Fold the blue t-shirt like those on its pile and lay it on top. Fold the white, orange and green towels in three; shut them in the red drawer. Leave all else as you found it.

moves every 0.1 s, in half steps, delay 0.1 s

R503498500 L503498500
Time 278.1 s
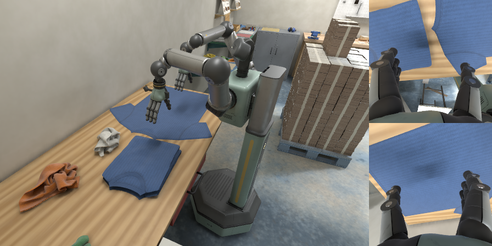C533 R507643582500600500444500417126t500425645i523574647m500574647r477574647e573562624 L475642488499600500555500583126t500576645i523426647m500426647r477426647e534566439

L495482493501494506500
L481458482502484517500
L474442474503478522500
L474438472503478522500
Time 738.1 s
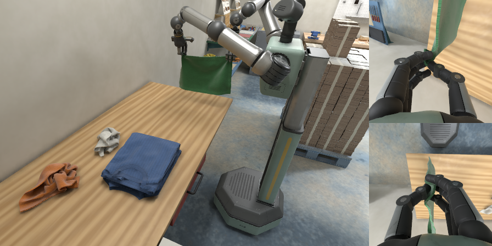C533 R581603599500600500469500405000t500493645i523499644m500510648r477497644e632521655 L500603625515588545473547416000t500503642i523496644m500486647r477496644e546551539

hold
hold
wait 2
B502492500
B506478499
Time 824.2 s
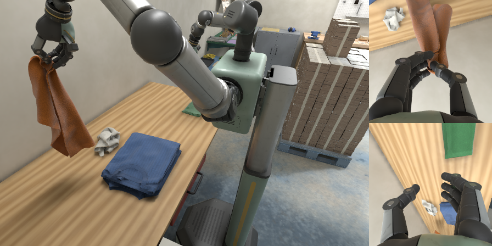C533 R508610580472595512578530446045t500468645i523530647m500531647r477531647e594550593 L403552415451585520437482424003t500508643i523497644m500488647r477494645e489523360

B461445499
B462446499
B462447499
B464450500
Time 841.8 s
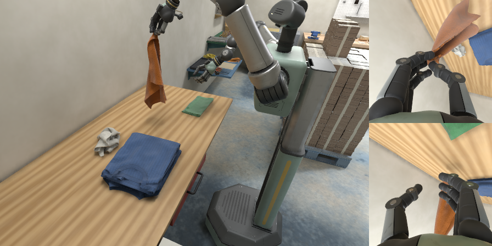C533 R525629584423564504526536411034t500474645i523525647m500525647r477525647e630561635 L467553538447582521541547422001t500505643i523498643m500486648r477498644e542512459

R479512468486506512500t500501500 L493492502515478494500
R481510467486504512500t500501500i500499500m500499500r500499500 L494494501515478494500
R482510468486504512500t500501500i500499500m500499500 L496494502514478496500e501506518
R482510468486506512500 L496492502514478496500
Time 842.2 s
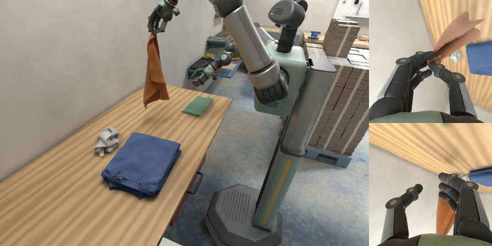C533 R520632578418558500519528406033t500474645i523525647m500525647r477525647e625565635 L465551539447582522555553436001t500505643i523498643m500487648r477498644e541513461

R482510468486506512500 L496490502515478494500
R482510465486504512500 L494492501515478494500
R480512464486504512500 L494494501514478496500e503504518
R480512464486504512500i500499500m500499500r500499500 L494494501514476496500
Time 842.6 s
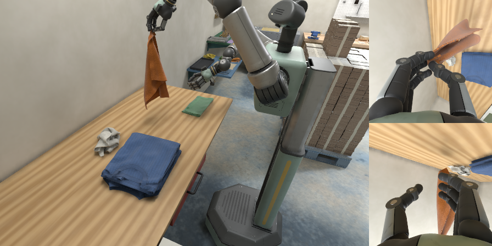C533 R515635571414551498513518403033t500474645i523524647m500524647r477524647e619570635 L463550540447582522567556452000t500505643i523498643m500487648r477498644e541515465

R482510465484506510500 L496492502515478494500
R483510463484506510500 L495492503515478494500
R483510463486504512500t500501500i500499500m500499500r500499500 L494494501515478494500
R483510463486504512500t500503500i500499500m500499500r500498500e463542491 L494494501515478494500
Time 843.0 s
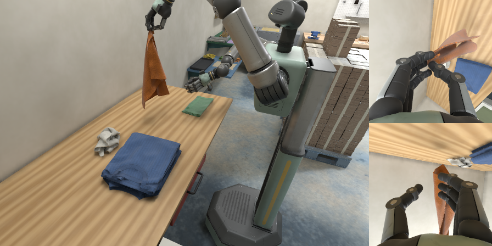C533 R511638563410544496508508401032t500474645i523524647m500524646r477524647e611577635 L462549541447582521577557471000t500505642i523498643m500487648r477498644e541516468

R483508466487506510500t500501500r500499500e458538489 L496494502514480496500
R489504478492504507500e473528492 L498496499508486499500
Re490512500
R502496497
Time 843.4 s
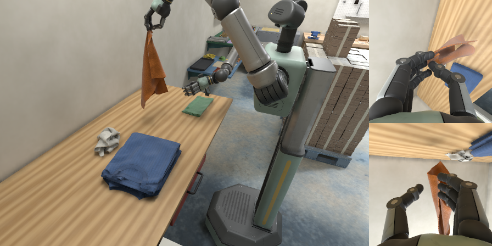C533 R508640558408538496504500400029t500476645i523523646m500523646r477522647e604585633 L460548542446582521581557486000t500505642i523498643m500487648r477498644e541517471

hold
hold
hold
R499500494
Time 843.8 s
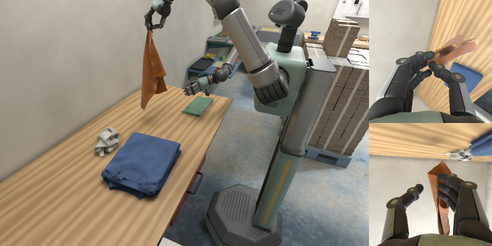C533 R508640558408538496504500400030t500476645i523523646m500523646r477522647e604585633 L461548542446582521581557486000t500505642i523498643m500487648r477498644e541517471

L502500494
L502500494
hold
hold
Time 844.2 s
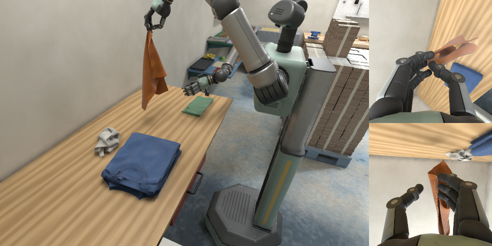C533 R508640558408538496504500400030t500476645i523523646m500523646r477522647e604585633 L460548542446582521581557485000t500505642i523498643m500487648r477498644e540517471

hold
hold
hold
hold
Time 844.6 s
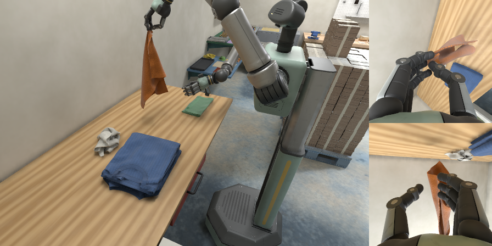C533 R508640558408538496504500400030t500476645i523523646m500523646r477522647e604585633 L460548542446582521581557485000t500505642i523498643m500487648r477498644e540517471

hold
hold
hold
hold
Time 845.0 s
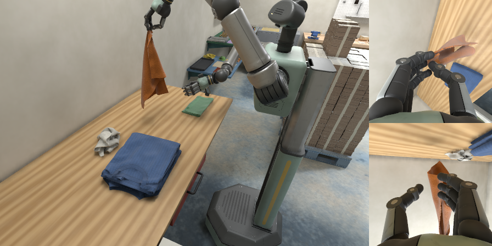C533 R508640558408538496504500400030t500476645i523523646m500523646r477522647e604585633 L460548542446582521581557485000t500505642i523498643m500487648r477498644e540517471

hold
hold
hold
hold
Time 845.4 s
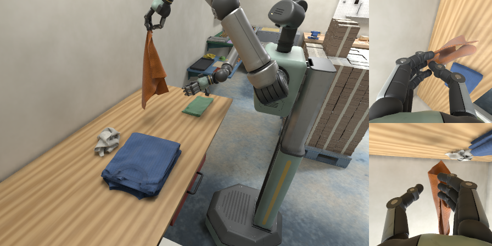C533 R508640558408538496504500400030t500476645i523523646m500523646r477522647e604585633 L460548542446582521581557485000t500505642i523498643m500487648r477498644e540517471

hold
hold
hold
hold
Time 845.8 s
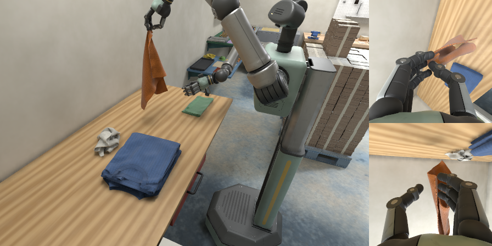C533 R508640558408538496505500400030t500476645i523523646m500523646r477522647e604585633 L460548542446582521581557485000t500505642i523498643m500487648r477498644e540517471

hold
hold
hold
hold
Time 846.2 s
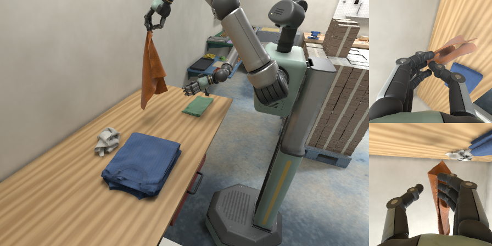C533 R508640558408538496505500400030t500476645i523523646m500523646r477522647e604585633 L460548542446582521581557485000t500505642i523498643m500487648r477498644e540517471

hold
hold
hold
hold
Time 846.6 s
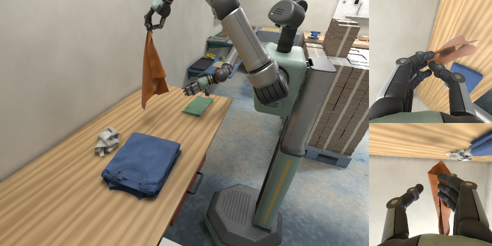C533 R508640558408538496505500400030t500476645i523523646m500523646r477522647e604585633 L460548542446582521581557485000t500505642i523498643m500487648r477498644e540517471

hold
hold
hold
hold
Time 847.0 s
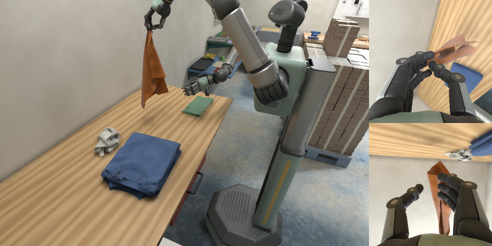C533 R508640558408538496504500400030t500476645i523523646m500523646r477522647e604585633 L460548542446582521581557485000t500505642i523498643m500487648r477498644e540517471

hold
hold
hold
hold
hold
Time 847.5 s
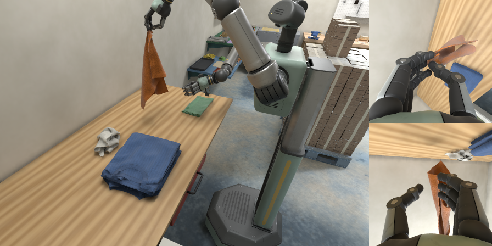C533 R508640558408538496505500400030t500476645i523523646m500523646r477522647e604585633 L460548542446582521581557485000t500505642i523498643m500487648r477498644e540517471

hold
hold
hold
hold
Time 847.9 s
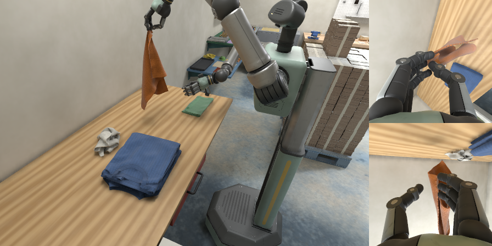C533 R508640558408538496505500400030t500476645i523523646m500523646r477522647e604585633 L460548542446582521581557485000t500505642i523498643m500487648r477498644e540517471

hold
hold
hold
hold
hold
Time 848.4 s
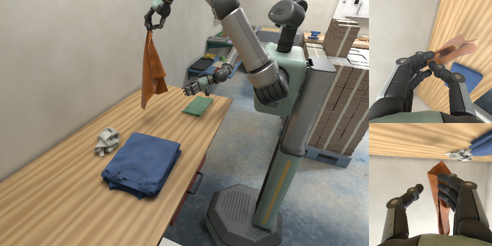C533 R508640558408538496505500400030t500476645i523523646m500523646r477522647e604585633 L460548542446582521581557485000t500505642i523498643m500487648r477498644e540517471

hold
hold
hold
hold
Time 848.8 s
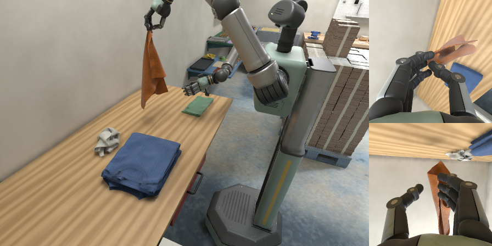C533 R508640558408538496505500400030t500476645i523523646m500523646r477522647e604585633 L460548542446582521581557485000t500505642i523498643m500487648r477498644e540517471

hold
hold
hold
hold
R477496484500508503500r500501500
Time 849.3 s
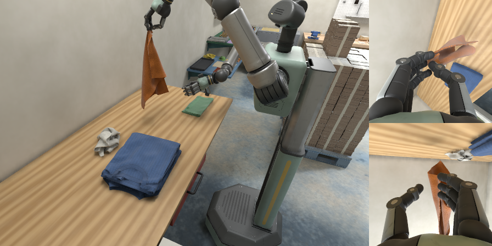C533 R508640558408538496504500400030t500476645i523523646m500523646r477522647e604585633 L460548542446582521581557485000t500505642i523498643m500487648r477498644e540517471

R452494474500516503500
R443494469500520503500
R443492472502520504500t500499500i500501500m500501500r500501500 L498500493501500498500
R446490472502520504500 L504498495
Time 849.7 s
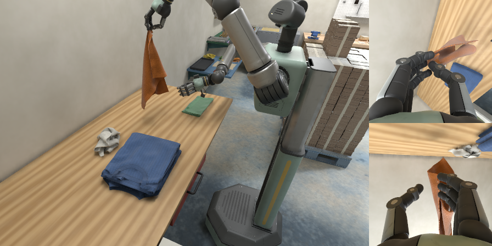C533 R499639554407536505495500400030t500476645i523523646m500523646r477523647e591587627 L460548542446582521581557485000t500505642i523498643m500487648r477498644e540517471

R450490476500520503500
R473494486t500499500
hold
hold
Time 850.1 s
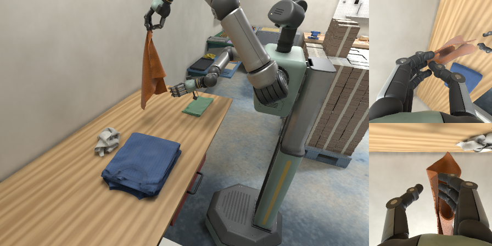C533 R489638550408535517482500402031t500475645i523524647m500524646r477524647e583601619 L460548542447582522581557486000t500505642i523498643m500487648r477498644e541517471

hold
hold
L501500496
hold
